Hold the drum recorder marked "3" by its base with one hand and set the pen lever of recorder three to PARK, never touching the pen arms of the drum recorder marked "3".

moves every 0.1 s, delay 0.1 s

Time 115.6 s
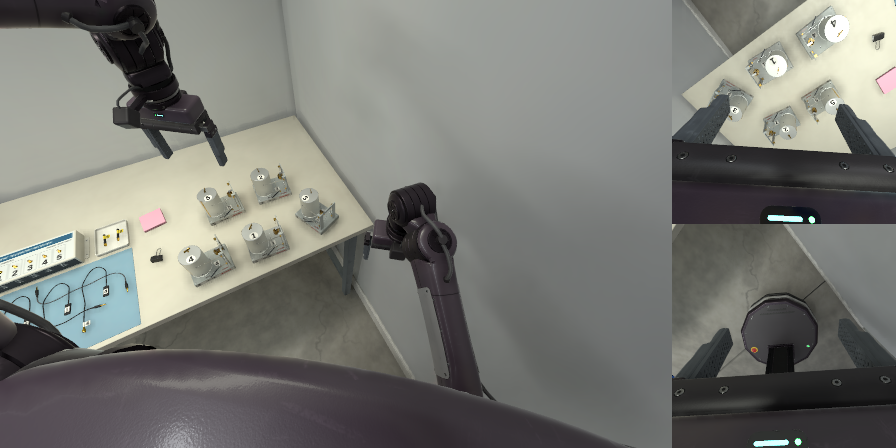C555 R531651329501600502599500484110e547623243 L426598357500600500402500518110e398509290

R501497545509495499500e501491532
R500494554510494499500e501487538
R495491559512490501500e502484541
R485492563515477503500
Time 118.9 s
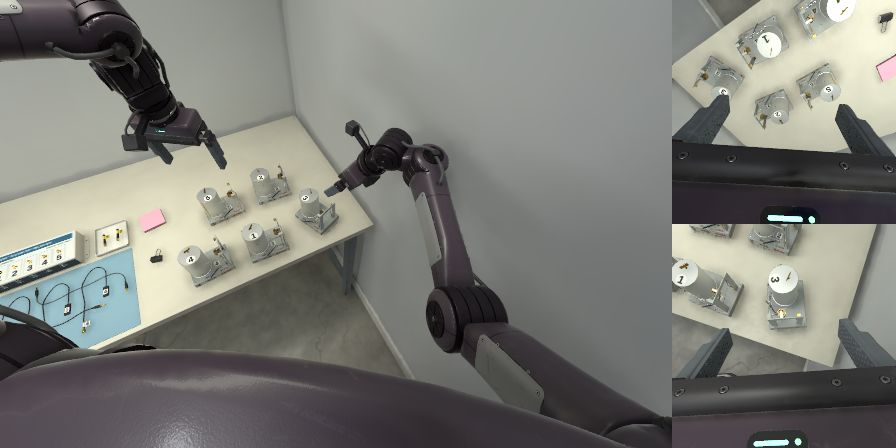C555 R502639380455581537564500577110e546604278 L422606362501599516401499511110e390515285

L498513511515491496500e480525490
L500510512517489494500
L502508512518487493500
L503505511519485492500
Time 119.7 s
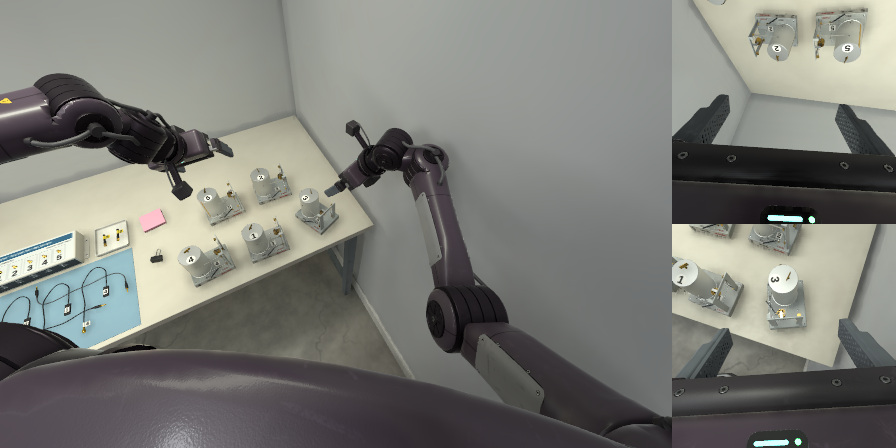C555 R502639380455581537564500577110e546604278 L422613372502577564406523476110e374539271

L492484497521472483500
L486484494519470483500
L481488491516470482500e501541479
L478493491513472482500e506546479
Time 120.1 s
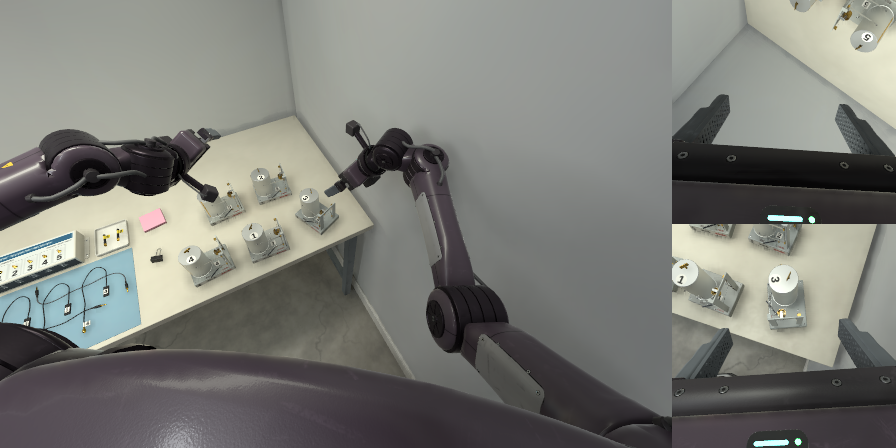C555 R502639381455581537564500577110e547604278 L419607372488555583432556453110e371559260

L479501491510473483500e511548485
L484508494506476483500e516547493
L494515498503481484500e522548499
L507520502501485484500e527546506
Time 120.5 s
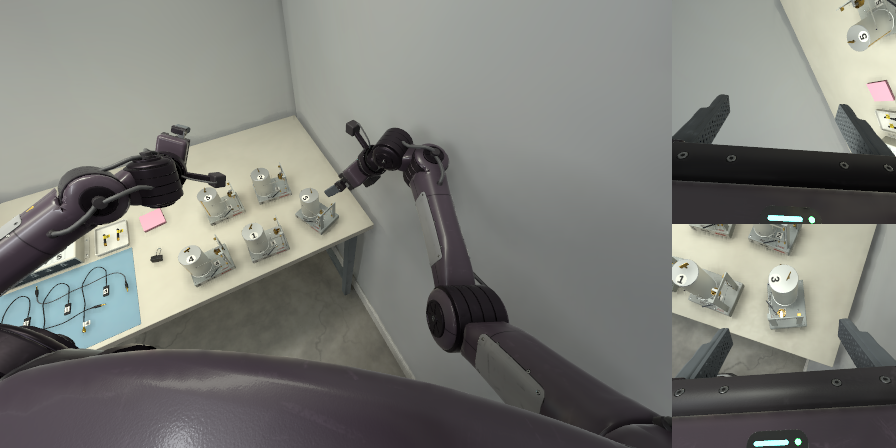C555 R502639381455581537564500577110e547604278 L410607370468549581472577442110e375580253

L520521506499488484500
L531519509498492485500
L540516510498494486500
L546512510498495485500
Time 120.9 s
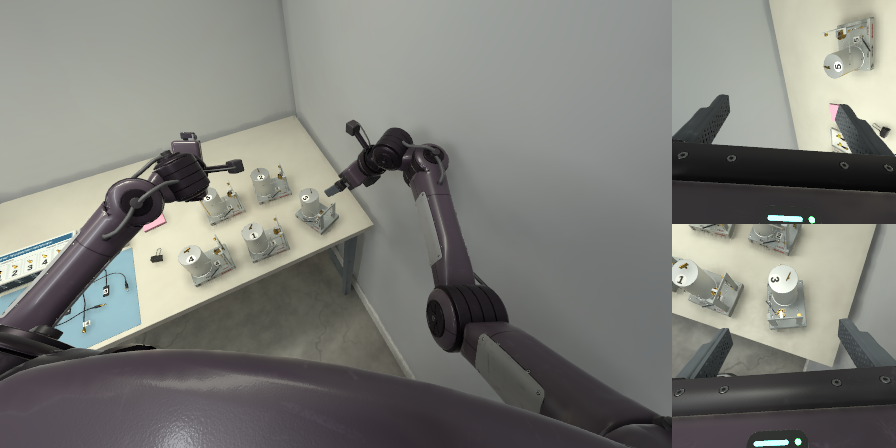C555 R502639381455581537564500577110e547604278 L417616373466558574503579439110e388600257

L550510509497495484500
L551509507497494484500
L550508504498493484500
L546508502497491484500
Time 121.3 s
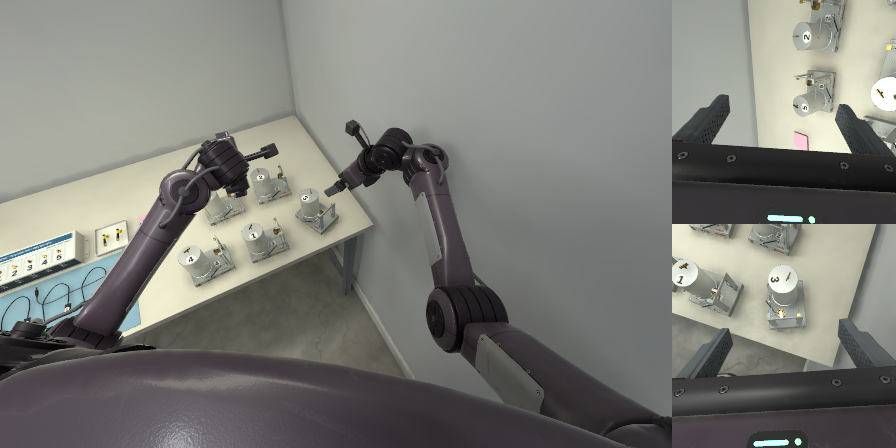C555 R502639381455581537564500577110e546604278 L438622377475568568527573437110e405611267

L543509499496490484500
L539508497496490486500
L535508495496490487500
L530506494496491489500
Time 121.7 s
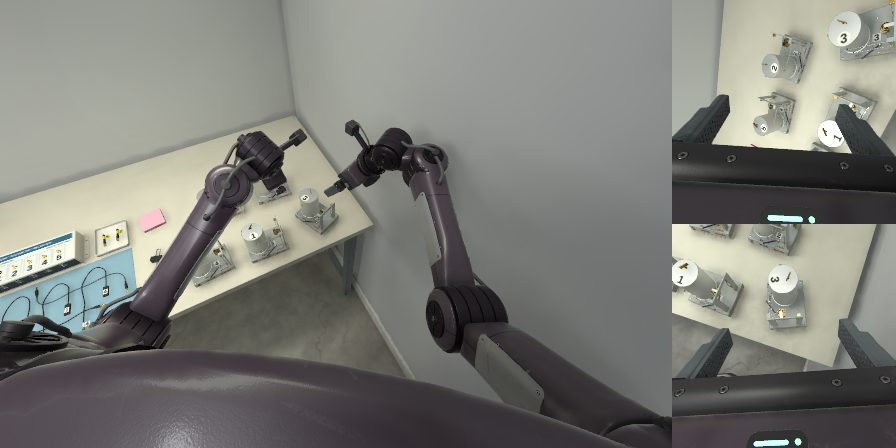C555 R501639381455581537564500577110e546604278 L456626377482577561552560439110e418616274

L525504494497493491500
L519504495498495493500
L513502496498496496500
L507500497499498498500
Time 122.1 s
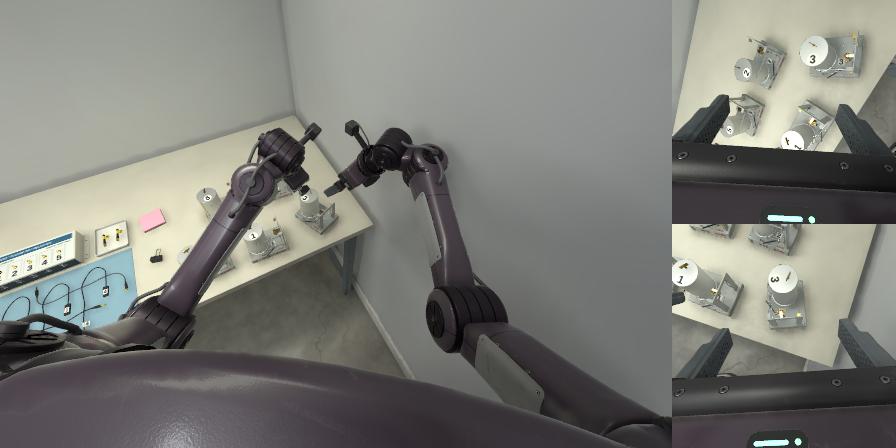C555 R501639380455581537564500577110e546604278 L467629376487582555566549443110e426617276

hold
hold
hold
hold
L501499498
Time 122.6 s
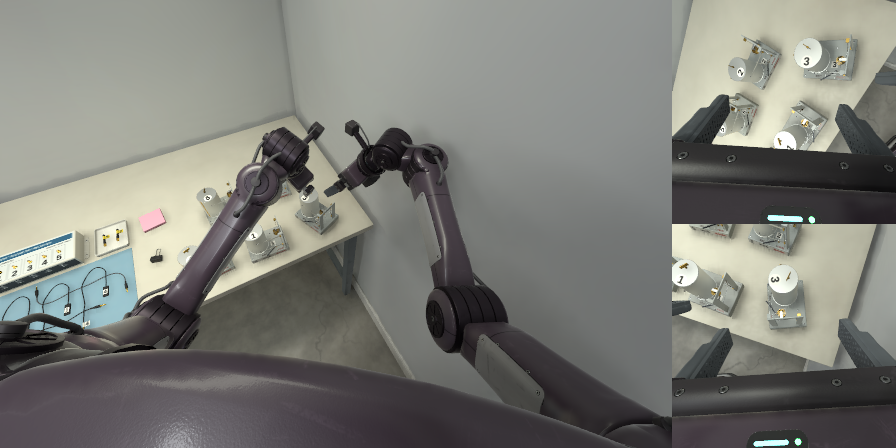C555 R501639380455581537564500577110e546604278 L469629375488583554568547444110e427617277

L502498497
hold
hold
L500499499500500500460
L500499499500500500460
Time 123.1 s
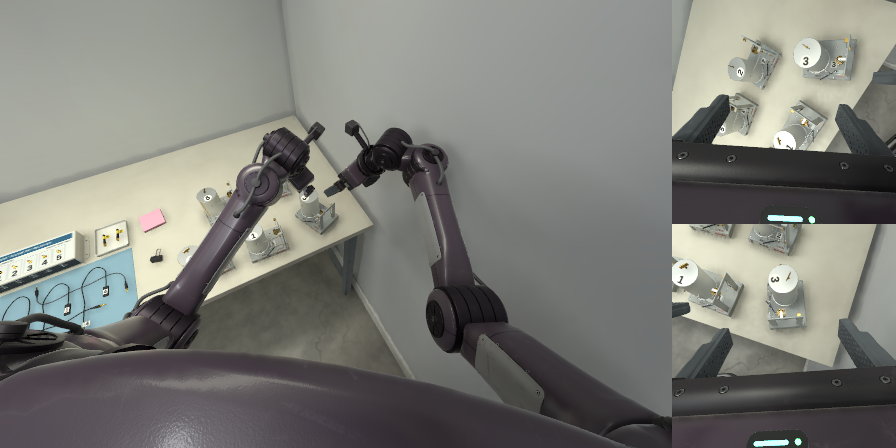C555 R501639381455581537564500577110e546604278 L469629375488583554568547444110e427617276

L501499499500500500460
hold
L501499498
L501499498500500500460
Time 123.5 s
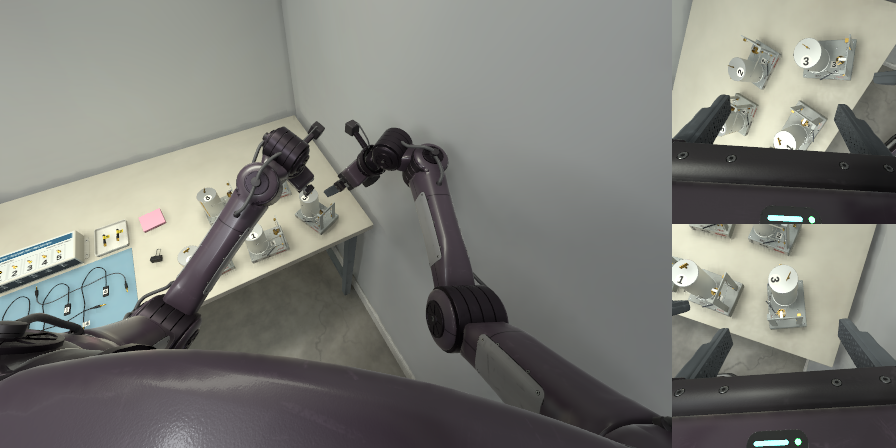C555 R501639381455581537564500577110e546604278 L469628375488583554568547444101e427617277

L501499498500500500460
L501499499500500500460
L500499499500500500460
L500499499500500500460
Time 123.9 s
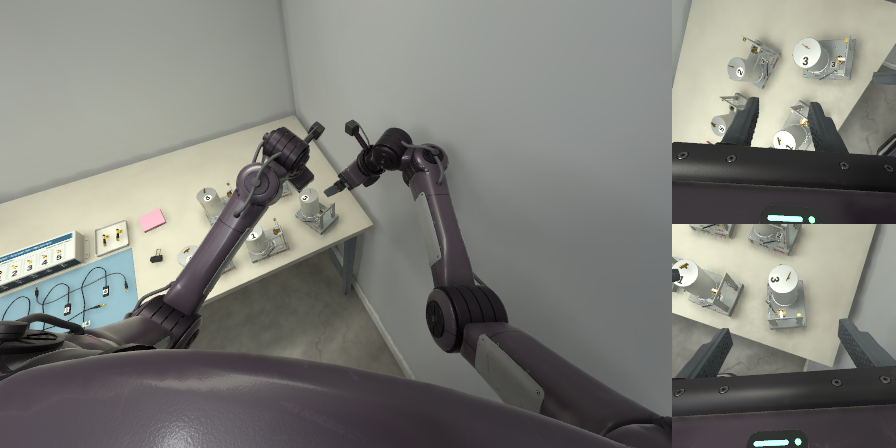C555 R501639381455581537564500577110e546604278 L469629375488583554568547444043e428617277

L501499498500500500472
hold
hold
hold
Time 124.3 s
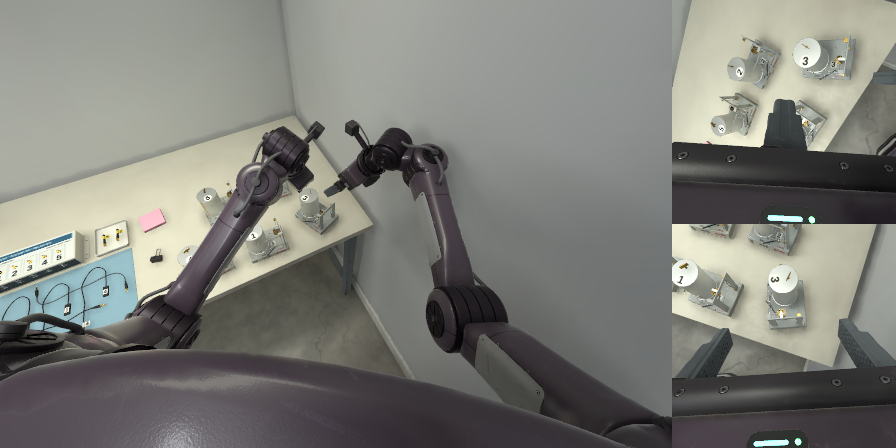C555 R501639381455581537564500577110e546604278 L469628375488583554568546444000e428617276

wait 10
R501500498 L501500499
R501503498e501501503 L501503499e498502503
R501508499e501507503 L500508499e498508503
R501514499e501513503 L500514498e500515502
R500518499e501517503 L501519499e501519502
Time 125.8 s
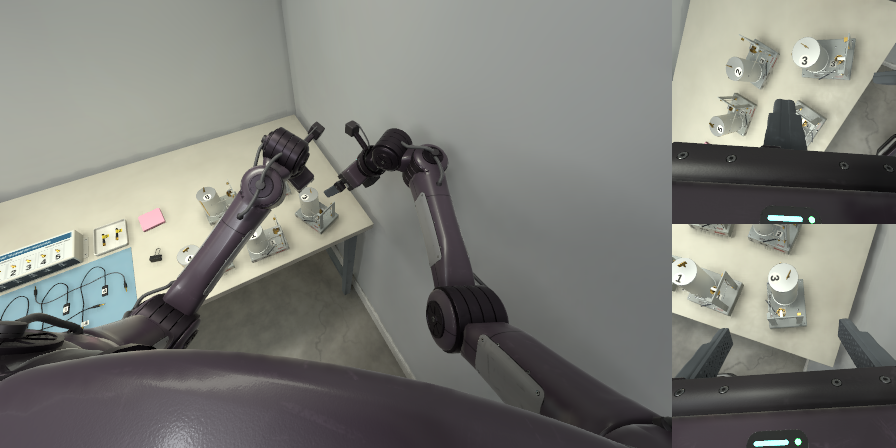C555 R501639381455581537564500577110e546604278 L469629375488583554568546444000e427617277

R500523498e502519502 L501523499e501521501
R501525498e503520501 L501525499e500521500
R501523498e502519502 L501523498e500520500
R501520498e501518502 L501520498e501520501
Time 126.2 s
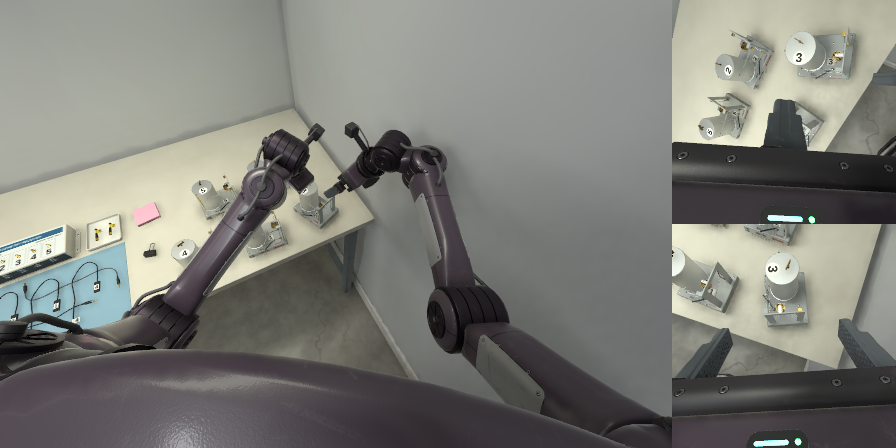C555 R501641380455581537564500577110e546605278 L469630375488583554568546444000e426617276

R501517498e500517503 L500517498e502519502
R501518499e501517503 L500518499e502520502
R500519499e501518503 L501519499e502520501
R501519498e501518502 L501519499e502520502
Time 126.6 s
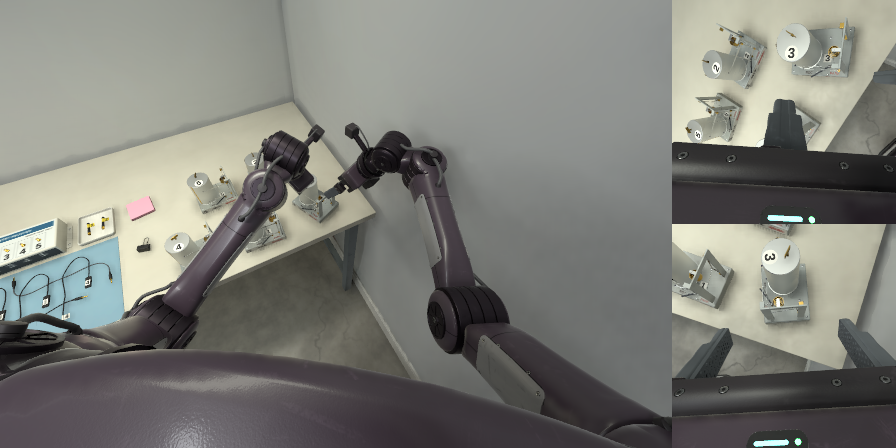C555 R501641381455581537564500577110e546606278 L469630375488583554568547444000e426618277

R501519498e501518502 L501519499e501520501
R501518499e500518503 L501518498e502520502
R501519499e501518503 L501519498e501521501
R500519498e501519502 L500519499e501520501
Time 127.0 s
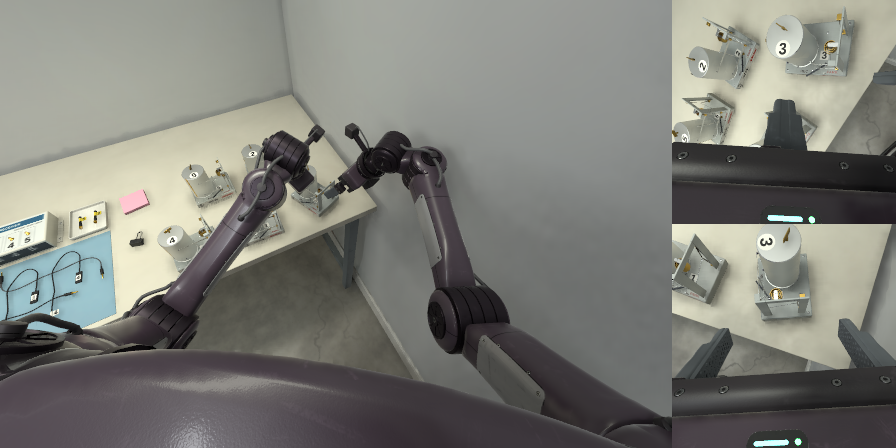C555 R501641381455581537564500577110e546605278 L469630375488583554568546444000e426617277

R500518498e501518502 L500519499e502520502
R501519499e501518502 L501519499e501520501
R501519499e501518502 L501518499e502520502
R501519498e501518502 L501519499e501520501
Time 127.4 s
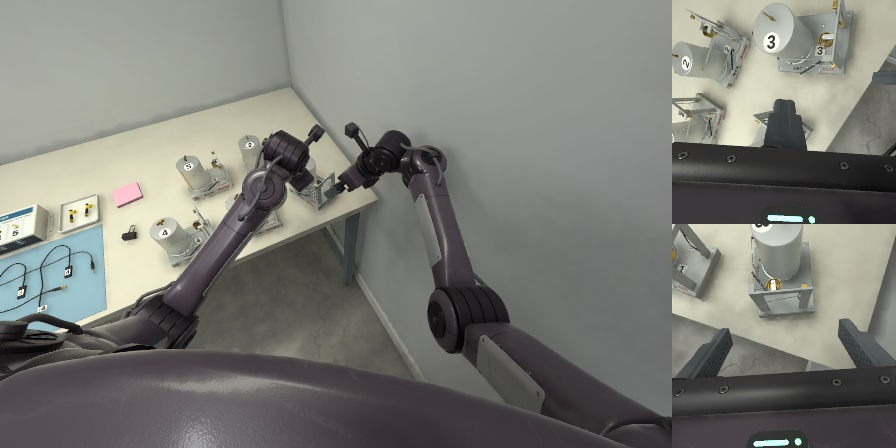C555 R501641381455581537564500577110e546605278 L469630375488583554568547444000e426617277

R501517498e500518502 L501518499e502520502
R501513499e499517503 L500513498e502520503
R500507499e499511503 L500507498e503514503
L501502499e502505502
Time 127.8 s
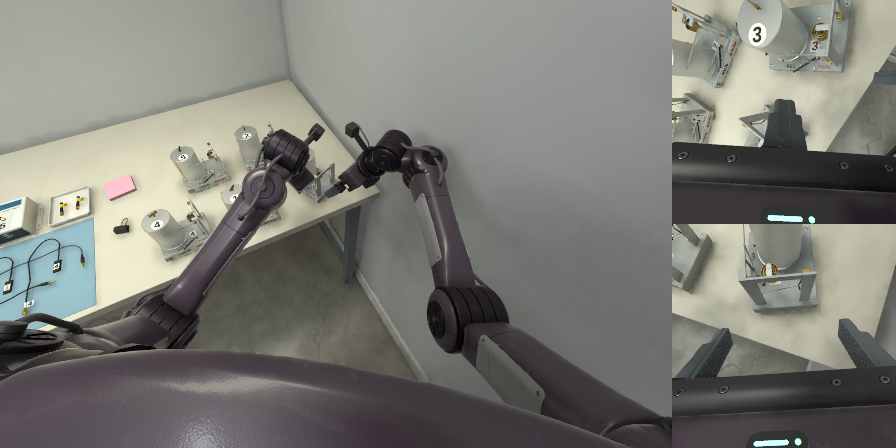C555 R501640381455581537564500577110e546604278 L469629375488583554568546444000e427617277

Le502499501
hold
hold
hold
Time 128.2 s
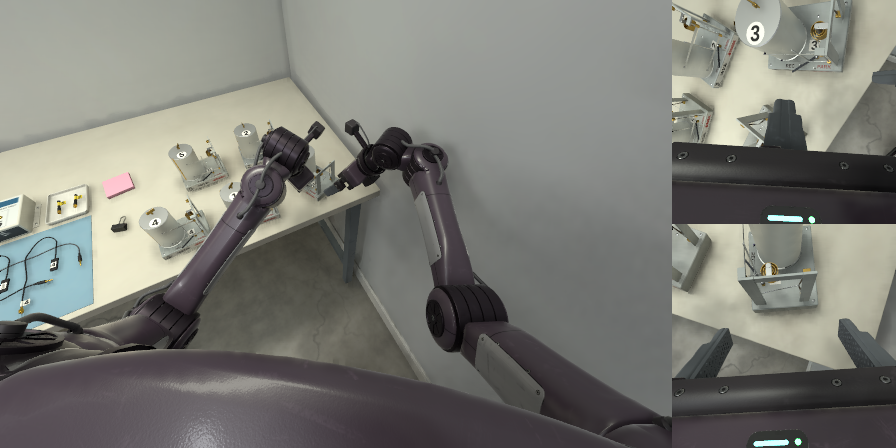C555 R501639381455581537564500577110e546604278 L469629375488583554568547444000e427617277

R496508502 L500506504
R492515506 L499513509
R490520509 L498518512501500500500
R489522510 L497519513
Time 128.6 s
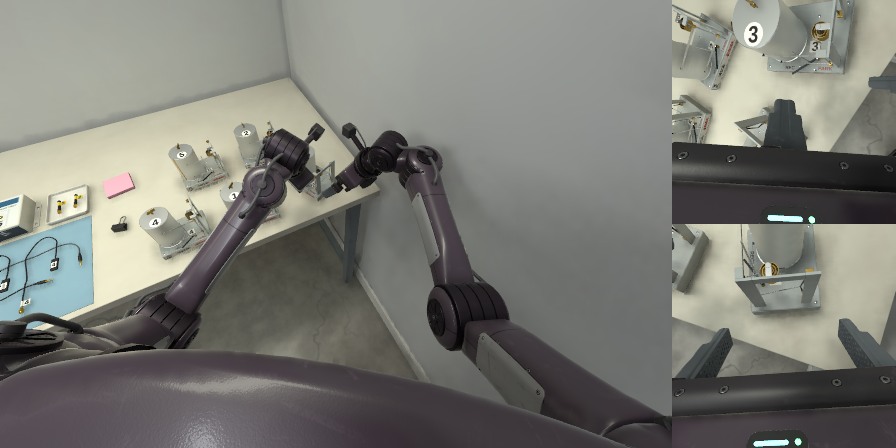C555 R499642382455581537564500577110e546603280 L469632377488583554568546444000e427617278

R488523510 L497519513e508501504
R488521509 L498519513e512501504
R490518507 L498520513e513501504
R492515506 L498519512e514501503
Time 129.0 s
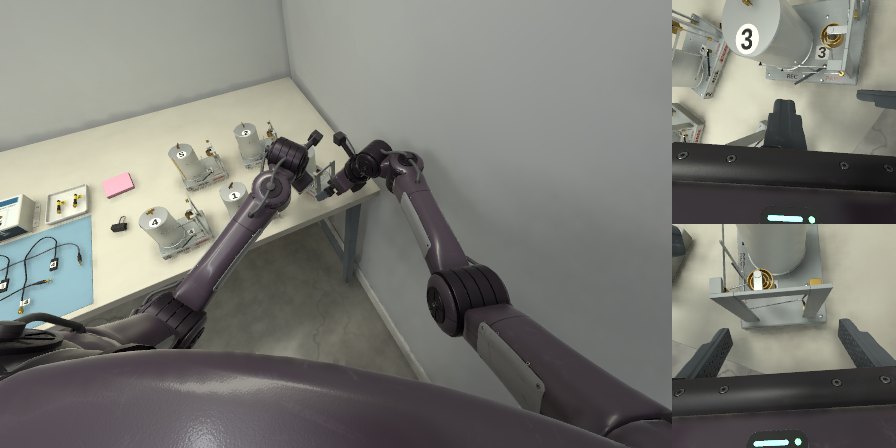C555 R494652387455581537563500577110e545598284 L468641383488583554568547444000e430617278

R493511504 L498516510e512500503
R495506501501500500481 L498513508e509499504
R499503499 L499510506e506499504
L500507503e505499504
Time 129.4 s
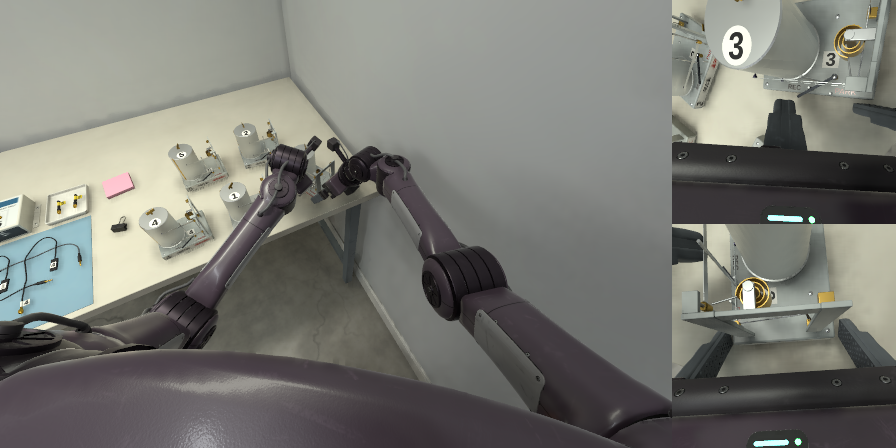C555 R491658390455581537563500577110e543593287 L466648389488583554568547444000e434618278

L500502501e504499503
Le503499503
hold
hold
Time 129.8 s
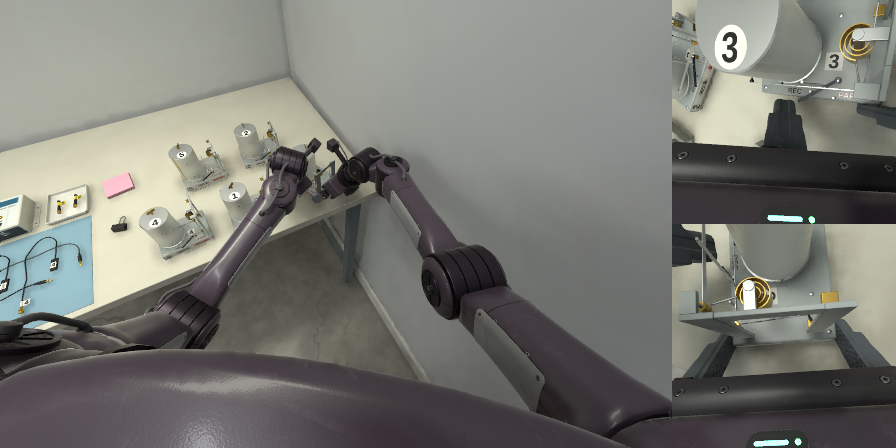C555 R491659390455581538563500577100e543593288 L466650390488583555568547444000e435618279

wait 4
R502498497
hold
L501499499
hold
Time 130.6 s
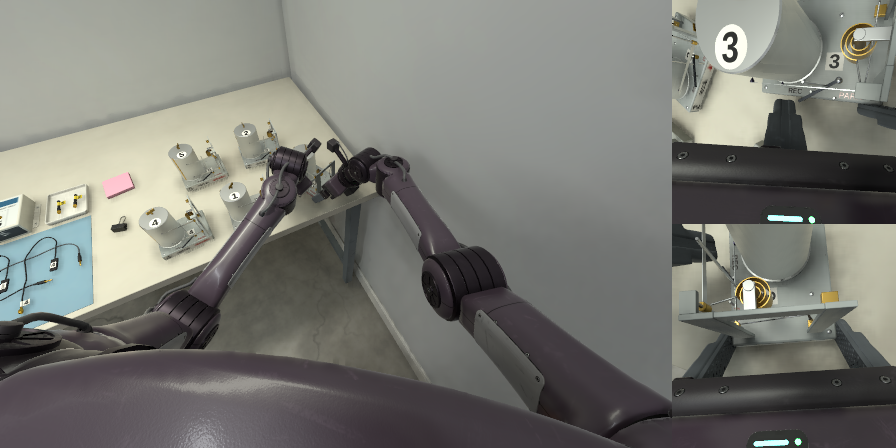C555 R491659390455581538563500577100e543593287 L466651390488583555568547444000e435618279

hold
L500503502500500501500
L500507504
L501506503
L501502500
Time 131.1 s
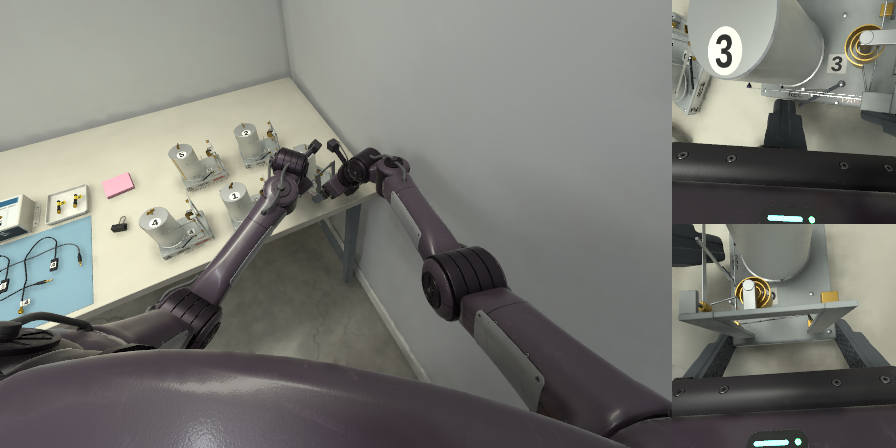C555 R491659390455581538563500577100e543593287 L466653391487583554568547444000e436617279

L502500496
L502500493
L502500491
L502500489
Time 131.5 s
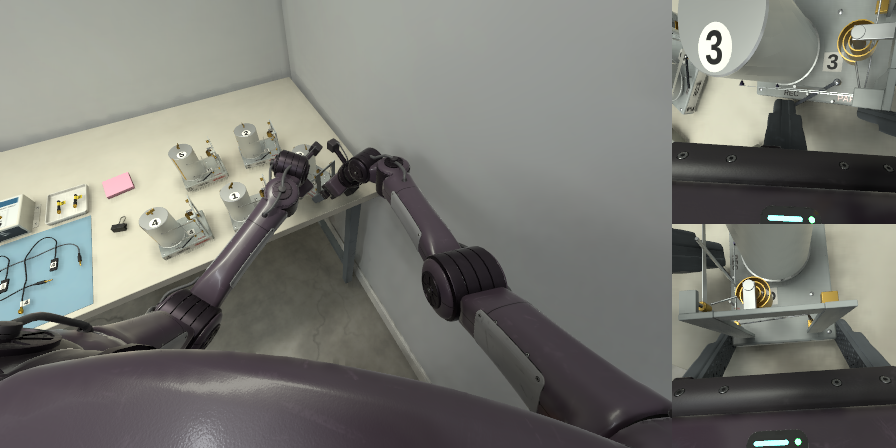C555 R491659390455581538563500577100e543593287 L467653390487583555568547444000e436618279

L503501488
L504501487
L505501489
L506501491
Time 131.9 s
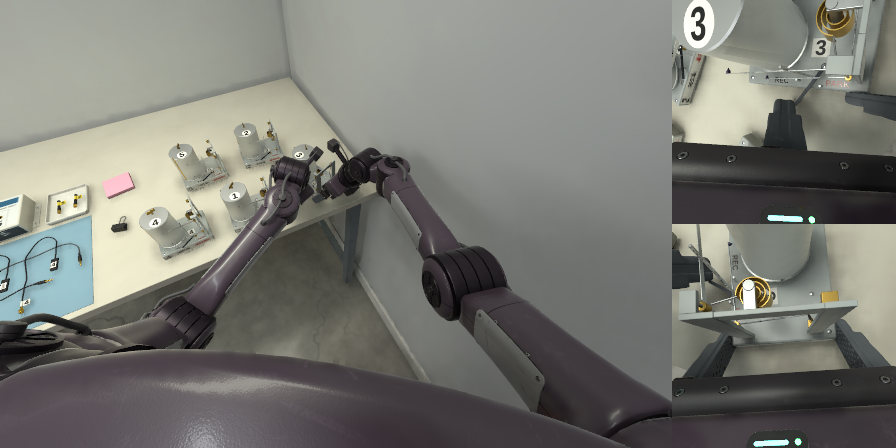C555 R491659390455581538563500577100e543593287 L467654386487583555568548444000e434619276

L505501493
L503500496
L502499497
hold
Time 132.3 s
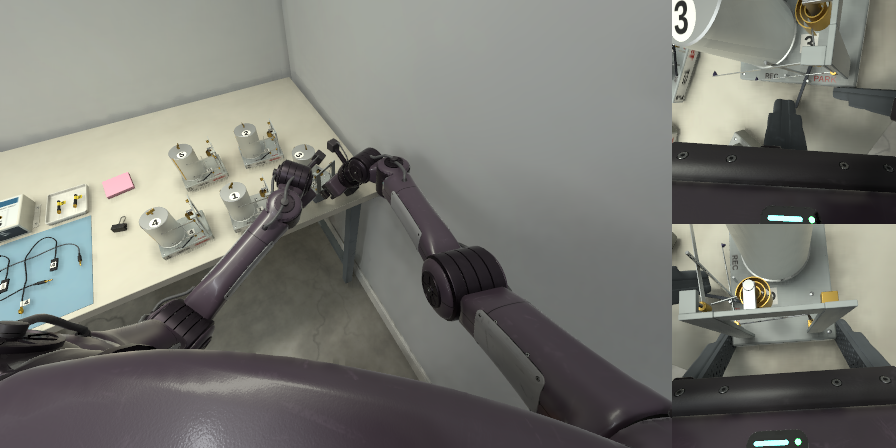C555 R491659390455581538563500577100e543593287 L469654384487583555568547444000e433619275

hold
R502498498500500500510 L500497499
L500495498
R502497498 L501488493
R502496497 L502481487
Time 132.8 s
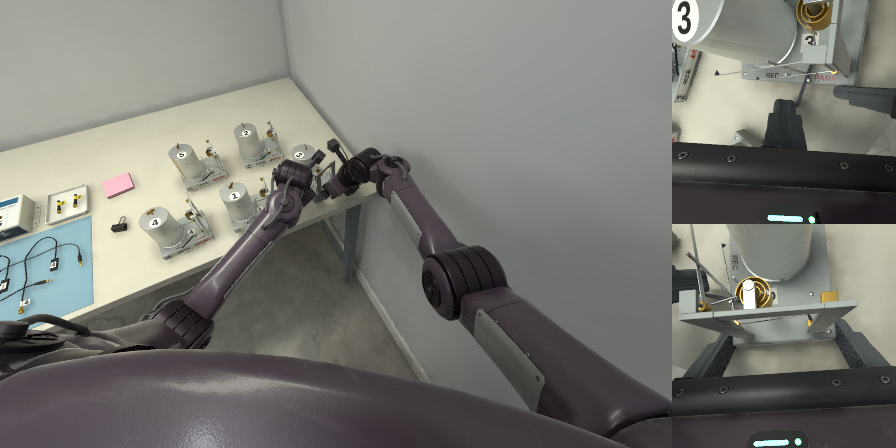C555 R491659390454581538563500578100e543593287 L469653383487583555568547444000e433619275

R504492494 L504475483
R507486491 L505472482500500500540
R511479487 L505472481500500500540
R512473484 L504472481500500500540
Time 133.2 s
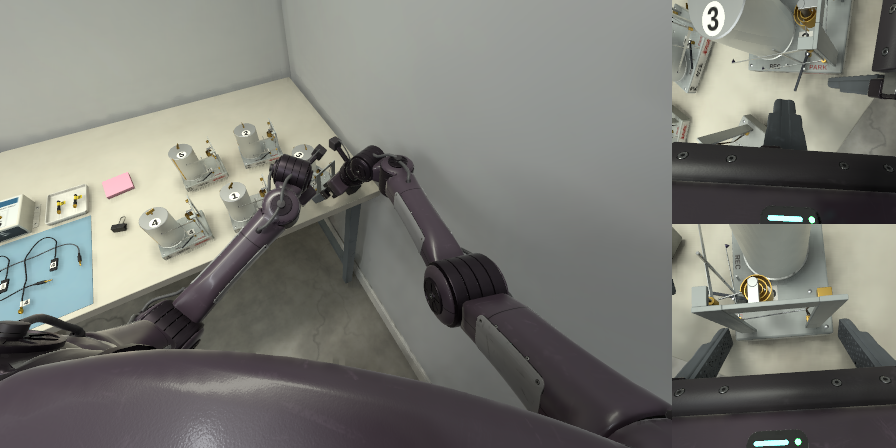C555 R492655389455581538563499577110e545597285 L470644377488583555568547444000e428618275

R509470481 L504474482500500500540
R504471479 L504477485500500501540
R500477481 L503482488500499501540
R497483485499500500500 L502487491
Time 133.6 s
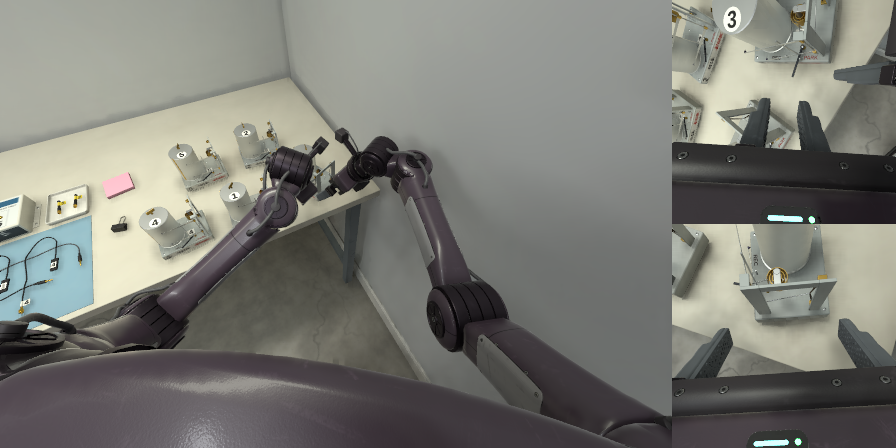C555 R496643381455581538564499577110e546605278 L471633370487583555568548444035e422616277

R497491491e499500501 L502493495
L501497498
hold
hold
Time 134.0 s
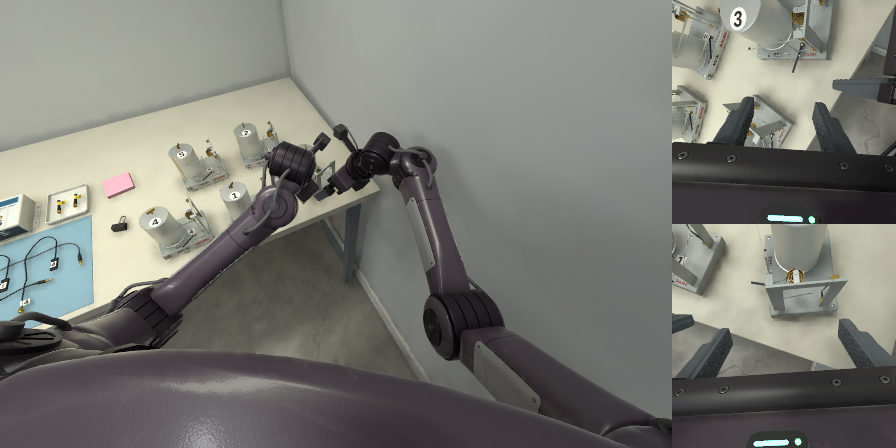C555 R495639377455581537564500577110e545606277 L472629368487583555568548444060e420614279

hold
hold
R500499499
R499499499
hold
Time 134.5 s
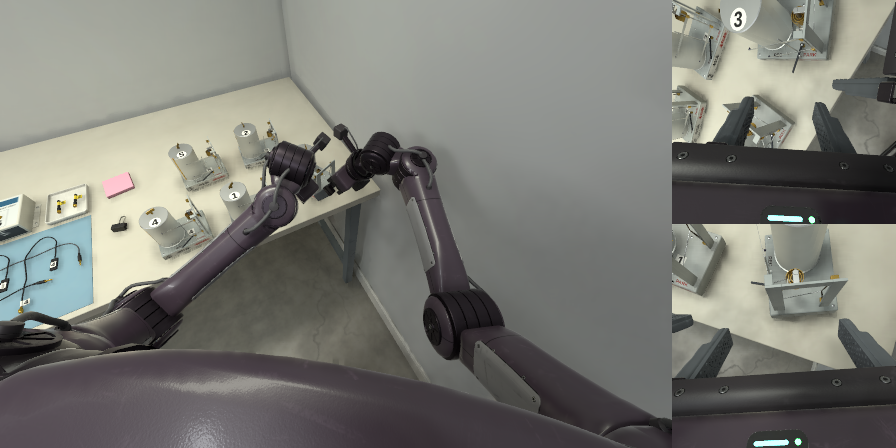C555 R495639378455581537564500577110e545606277 L472629368487583555568548444060e420614279

R500499499
hold
L501499499
hold
